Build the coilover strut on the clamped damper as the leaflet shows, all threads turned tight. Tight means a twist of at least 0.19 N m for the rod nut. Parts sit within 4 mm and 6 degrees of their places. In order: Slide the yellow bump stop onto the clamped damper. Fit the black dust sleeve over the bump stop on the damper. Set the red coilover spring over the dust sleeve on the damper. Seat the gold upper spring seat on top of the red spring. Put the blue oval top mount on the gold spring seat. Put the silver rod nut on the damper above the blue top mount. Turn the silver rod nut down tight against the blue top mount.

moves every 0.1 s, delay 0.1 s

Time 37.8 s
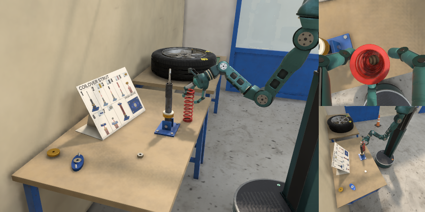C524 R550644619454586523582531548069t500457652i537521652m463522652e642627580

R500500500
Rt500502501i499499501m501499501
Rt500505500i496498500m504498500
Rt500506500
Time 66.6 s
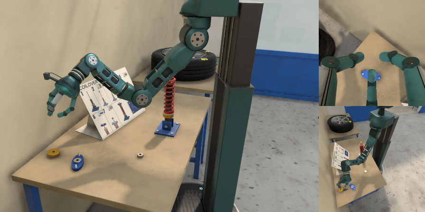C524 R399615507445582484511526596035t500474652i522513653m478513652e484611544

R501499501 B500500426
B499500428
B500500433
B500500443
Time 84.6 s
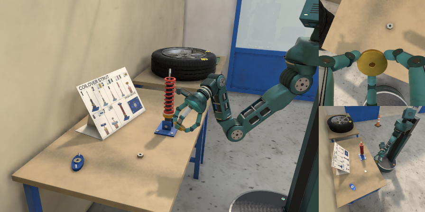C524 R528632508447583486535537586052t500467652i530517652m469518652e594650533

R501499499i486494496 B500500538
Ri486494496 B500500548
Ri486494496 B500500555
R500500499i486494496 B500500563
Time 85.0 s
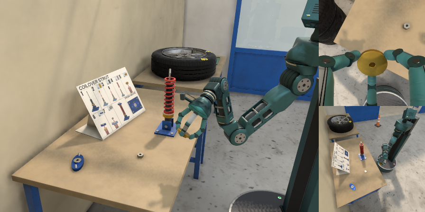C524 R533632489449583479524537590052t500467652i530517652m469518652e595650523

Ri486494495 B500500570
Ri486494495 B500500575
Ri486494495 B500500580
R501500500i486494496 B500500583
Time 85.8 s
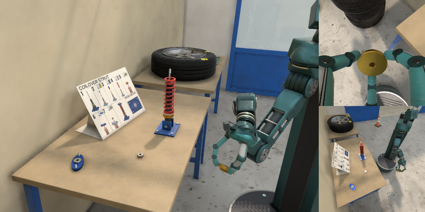C524 R569632432463583459482537591052t500467652i530517652m469518652e609650490

Ri486494495 B501500577
Ri486494496 B500500573
Ri486494496 B500500566
Ri486494496 B500500558
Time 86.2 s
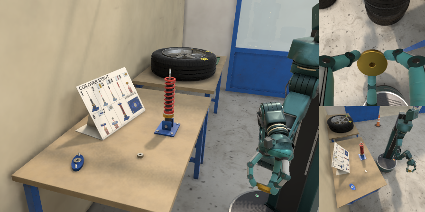C524 R593632412473584452463537585052t500467652i530517652m469518652e620650477

Ri486494496 B500500550
R499500501i486494496 B500500540
Ri486494496 B500500531
R499500501i486494495 B500500520
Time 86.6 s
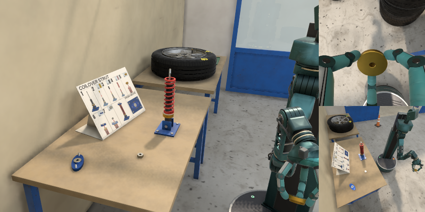C524 R608632403479583449453537580052t500467652i530517652m469518652e627650471

Ri486494495 B500500510
R498499501i486494495 B505500502
Ri486494496 B516500499
R499500499i486494496 B529500499
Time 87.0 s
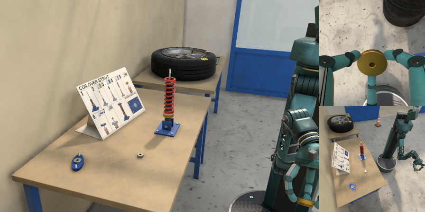C524 R608631401479583449452537579052t500467652i530517652m469518652e626650468

Ri486494496 B542500500
Ri486494496 B553500501
Ri486494496 B561500501
Ri486494495 B565500501
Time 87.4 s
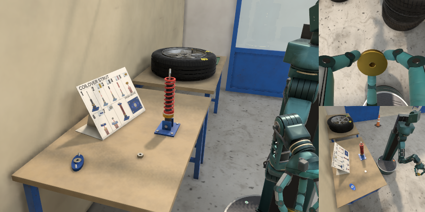C524 R595632386479583449452537579052t500467652i530517652m469518652e612650454

Ri486494495 B566500500
Ri486494495 B565500500
Ri486494496 B561500500
Ri486494496 B555500500
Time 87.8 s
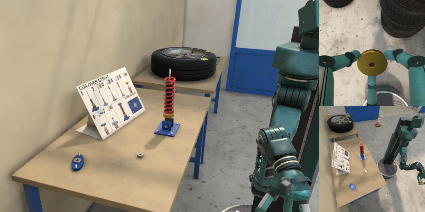C524 R576632367480584449452537579052t500467652i530517652m469518652e594650434

Ri486494496 B545500500
Ri486494496 B533500500
Ri486494495 B519500500
Ri486494495
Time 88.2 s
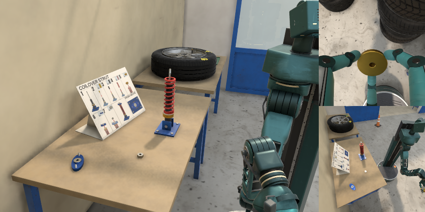C524 R566632356480584449452537579052t500467652i530517652m469518652e584650424

Ri486494495
Ri486494496
Ri486495496
Ri486495496
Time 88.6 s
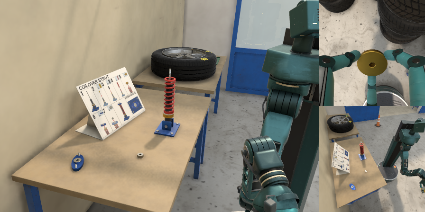C524 R566632356480583449452537579052t500467652i530517652m469518652e584650424

Ri486495496
Ri486495496
Ri486495496
Ri486495496
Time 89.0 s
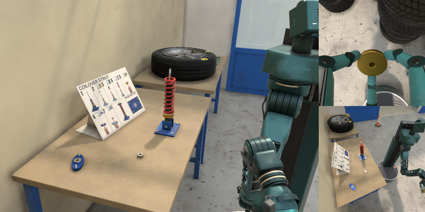C524 R566632356480583449452537579052t500467652i530517652m469518652e584650424

Ri486495496
R499500501i485495496
R493500509500503499500i485495496
R483500519500508499500i485495495
R473500531500512498500i485495495
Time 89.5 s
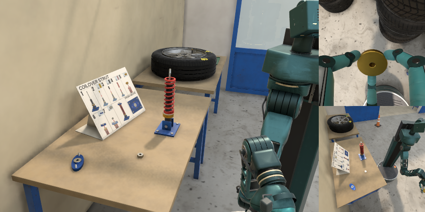C524 R563632360478584450456537582052t500467652i530517652m469518652e583651426

R467500539499515497500i485495495
R464500544499517497500i486495496
R463500546499518497500i486495496
R464500547500518497500i486495496
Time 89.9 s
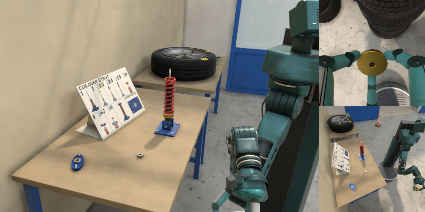C524 R549632378470584454477540589052t500467652i530517652m469518652e576654435

R465499547500518498500i485495495
R466498547499518498500i485495495
R466499548499518498500i485495495
R468499548499517497500i485495495
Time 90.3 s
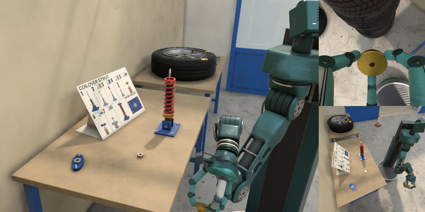C524 R534632401462584462505543590052t500467652i530517652m469518652e570655445

R469498549499518497500i485495496
R470497550498518498500i485495496
R470497551498518498500i485495496
R472497551499518498500i485495495
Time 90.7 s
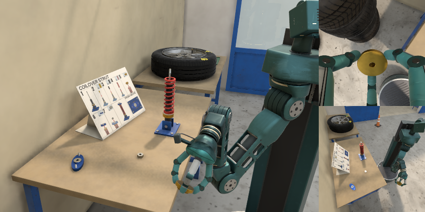C524 R523631419457585469526545586052t500467652i530517652m469518652e564655457

R473496551499518498500i485495495
R475495552499518499500i485495495
R476495553499518499500i485495495
R478494554499518499500i485495495
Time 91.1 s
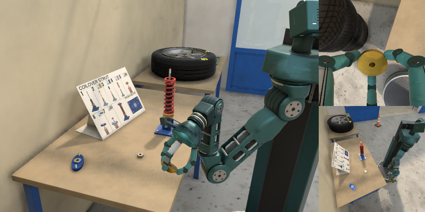C524 R512629445452585480550546574052t500467652i530517652m469518652e559653469

R479494554499518499500i485495495
R481493555500519499500i485495495
R483492554500518499500i485495495
R484492555500518499500i485495495
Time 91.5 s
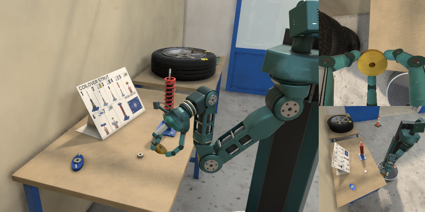C524 R506627465450586490566545560052t500467652i530517652m469518652e556650480

R486492556500518499500i485495495
R488491557501518500500i485495495
R490490556501518500500i485495495
R492489556501518500500i485495495
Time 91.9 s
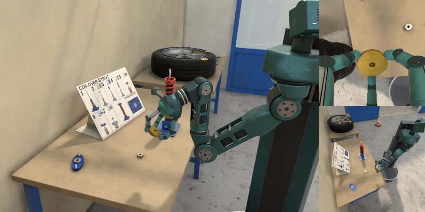C524 R501623489450586503579545541052t500467652i530517652m469518652e554646492

R494489556500517500500i485495495
R495488557499517499500i485495495
R496486557499517499500i485495495
R498484557498516499500i485495495
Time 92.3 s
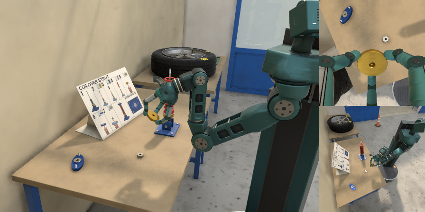C524 R500618513453587513588544520052t500467652i530517652m469518652e553641504

R500484556498515498500i485495495
R502482556497515497500i485495495
R504481555496515496500i485495496
R506479555496515495500i485495496
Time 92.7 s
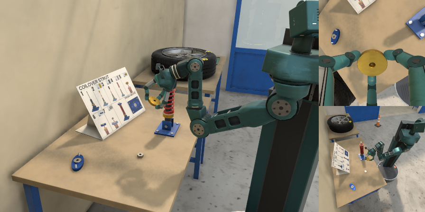C524 R501611536461590518591540498052t500467652i530517652m469518652e553631517

R508478554495514494500i485495495
R511477554494513493500i485495495
R513475553493513492500i485495495
R515474551493512490500i485495495
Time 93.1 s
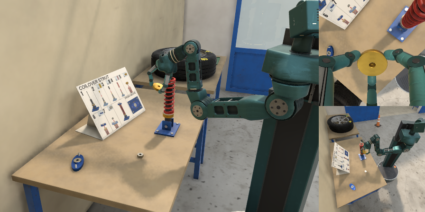C524 R507602559473595516593530477052t500467652i530517652m469518652e555615530

R517473549492511489500i485495495
R519472547492510488500t500510497i485495495
R520472544492510487500i485495495m515491495
R517477535493507489500i485495495
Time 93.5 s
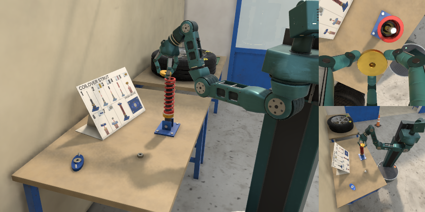C524 R515591578492600505591509460052t500467652i530517652m469518652e560591540

R513483524495505492500i485495495
R507490513497502495500i485495495
Ri485495495
R500499500501500500500i485495495
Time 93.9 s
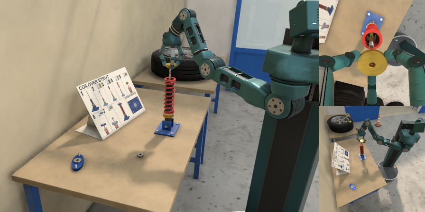C524 R520587584501600499590499456052t500467652i530517652m469518652e563577542

Ri485495495
Ri485495495
R500500500i485495495
R498502508i485495495
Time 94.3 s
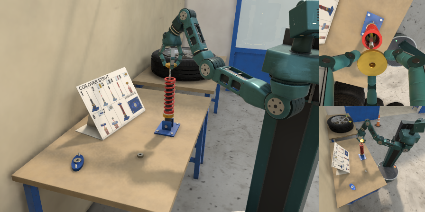C524 R520587584500600500590500456052t500467652i530517652m469518652e563578542

R496505518i485495495
R497506518i485495495
R499507511i485495495
R500508504i485495495
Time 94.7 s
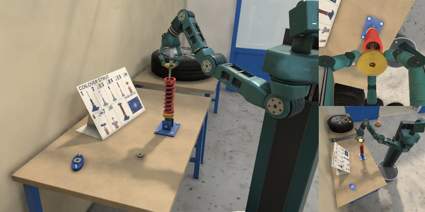C524 R519589590500600500590499456052t500467652i530517652m469518652e565575543

R500508501i485495495
R500505500i485495495
R500503500i486495495
Ri486495496m514491495
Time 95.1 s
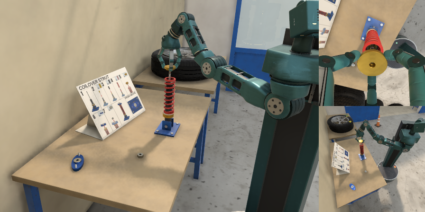C524 R519592590500600500590500456052t500467652i530517652m469518652e564578543

Ri485495496
R500501500i485495495
R500508500i485495495
R500518500i485495495
R500524500i485495495
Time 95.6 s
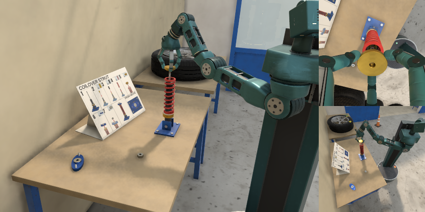C524 R519594590500600500590500456052t500467652i530517652m469518652e564582543

R501524500i485495495
R501518500i485495495
R501512500i485495495
R500508500i486496495
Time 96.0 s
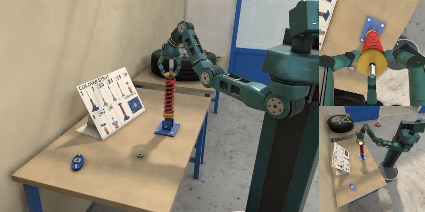C524 R519603590500600500590500456052t500467652i530517652m469518652e564590544

R500507500i486496495
R500506500i486496496
Ri485495496
Ri485495496
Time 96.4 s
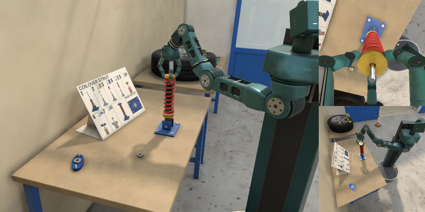C524 R519604590500600501590501456052t500467652i530517652m470518652e564592544

Ri485495496
R500505501t500508498i487496497m513493496
R500503500t500503499i495498499m505497499
R500501500500500500500t500499500i501500500m499500500
R500505500t500499500
R500511500499500500500t500498500i501501500m499501500
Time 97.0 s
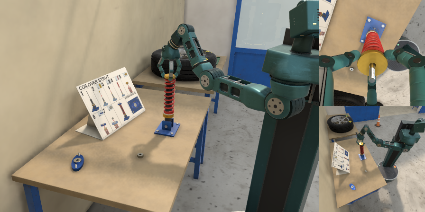C524 R519604590499600501590501456055t500466652i531518652m468518652e564592544

R500510500t500498500i502501500m498501500
R500505501t500495500i504502500m497502500
Rt500493500i507504500m494503500
Rt500502500i499500500m499501500
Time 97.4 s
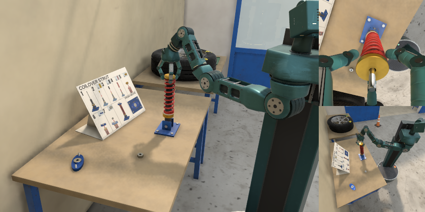C524 R519607590500600500590500456064t500461652i535520652m464521652e564594544

Ri497498500m499500500
Rt500505500i496498500m500500501
R500500499t500505500i497498500m499500500
Rt500505500i497498500
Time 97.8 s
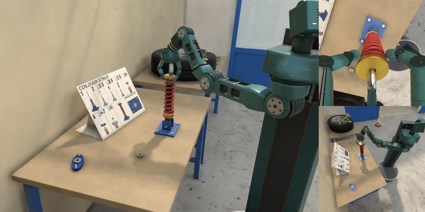C524 R519607590499600500590500456060t500465652i532519652m463521653e564594544

Ri497498501
Rt500499500i500500501
Rt500503499i497498499m505497499
Rt500506498i492496497m509495498
Rt500510497i489494496m512493497
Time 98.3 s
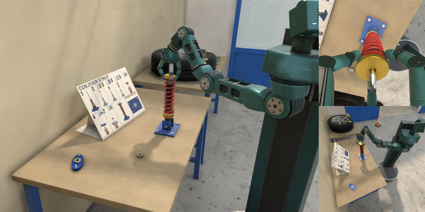C524 R519607590500600500590500456055t500468652i530518652m466520652e564594544

Rm509495498
hold
hold
hold
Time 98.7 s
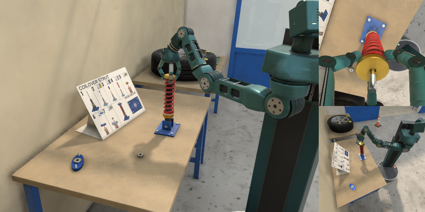C524 R519607590499600500590500456053t500469652i530517652m467519651e564595544

R500499501500492500500
R499499502500485500500
R499499502500481500500
R500499501500482500500
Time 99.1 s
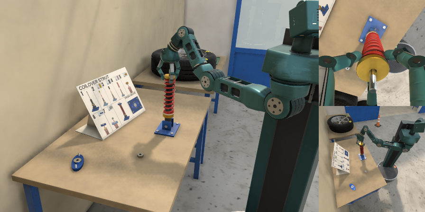C524 R518607591500600500596500472053t500470652i530517652m467519652e565592545

R501499500500488500500
R501499500
hold
hold
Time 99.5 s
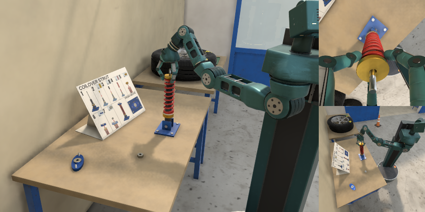C524 R518607591500600500598500482053t500469652i530517652m466519652e566590545

hold
hold
R501499500
R502499500
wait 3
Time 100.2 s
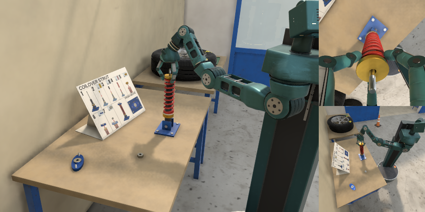C524 R518607591500600500598500482053t500469652i530517652m466519652e566590545

R501499501500507500500
R501499501500515500500
R501499501501519500500t500507498i492495498m510495498
R501499500501518500500
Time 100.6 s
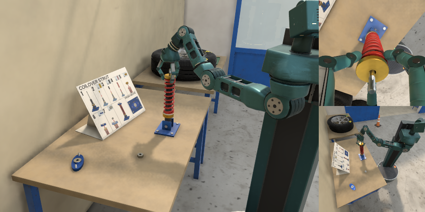C524 R519607591500600500594500466053t500470652i529517652m466520652e565592545

R501499500500512500500
hold
hold
R499499500500492500500
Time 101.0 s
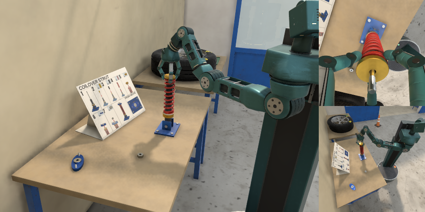C524 R519607591499600500590500456053t500470652i529517652m466520652e564594544

R498499500500485500500
R499499500500481500500
R499499500501482500500
R500499500501488500500
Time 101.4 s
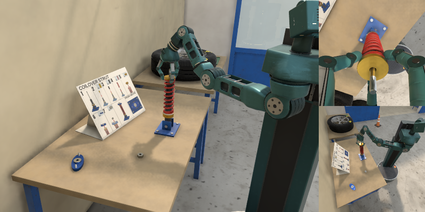C524 R518607591500600500598500478053t500470652i529517652m466520652e566590545

R500499499500495500500
hold
hold
Ri492496498m511494497
hold
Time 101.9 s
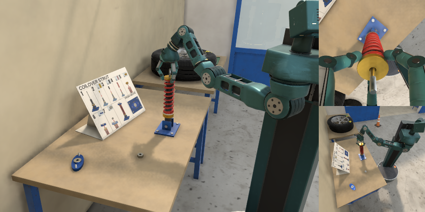C524 R518607591500600500598500483053t500470652i529517652m466520652e566590545

hold
R500500499
Ri491496497m511495497
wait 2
Rt500503499i496498499m505497499
Rt500500501i500500501m500500501
Rt500499500i501500500m499500500
Rt500498500i501501500m499501500
Rt500498499i502501499m498501499
Rt500497500i502501500m498501500
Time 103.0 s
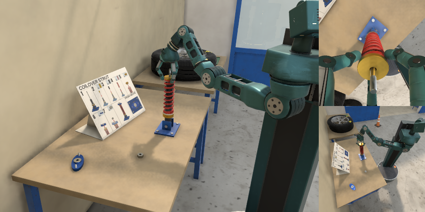C524 R518607591500600500598500483057t500467652i532518653m465520652e566590545

Rt500490500i507504500m494504500
Ri506503500m495503500
Rm498501500
Rt500497500m501499500
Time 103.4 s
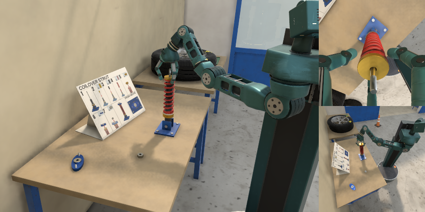C524 R518607591500600500598500483072t500457652i538522652m461523652e566590545

Rm503498500
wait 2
R500486500t500496500i503502500m497502500
R500472499
R499458495501500502500
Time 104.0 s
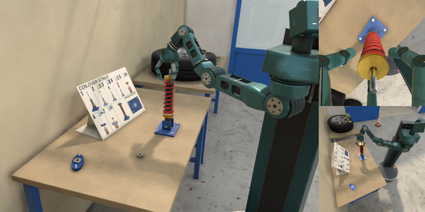C524 R518604591500600500598500483073t500455652i539522652m461522652e566584545

R497454488502499504500
R494461478504499507500
R491474468505498510500
R489487461506498512500
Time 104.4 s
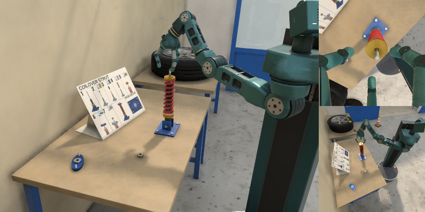C524 R516587585493600504598508484077t500453652i541523652m459524652e564581543

R487496454507498513500
R487504449507497515500
R486509446507496515500
R486513445507496514500
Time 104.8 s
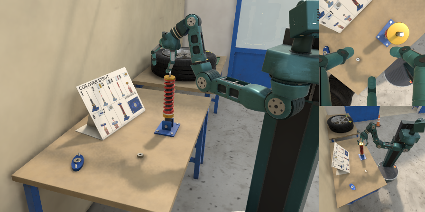C524 R509586566473595515595529490078t500453652i541523652m459524652e557600537

R487515444506496513500
R488517445505495511500
R489519446504495509500
R491520446503494507500
